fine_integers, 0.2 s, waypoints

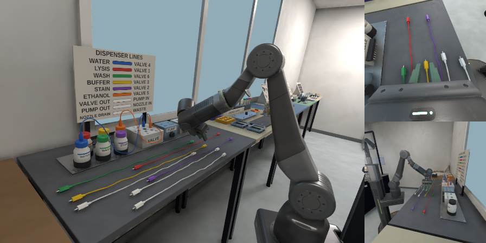R 445 -334 62, -33 -59 -74, -85 53 -4, 22. Base. Camera 370 615 410, 19 -94 -28, -97 -22 9
44461,-33357,6218,11817,-21590,5043,2190,0,0,0

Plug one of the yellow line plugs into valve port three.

44251,-33763,4896,12114,-20899,5027,2190,32,7,1
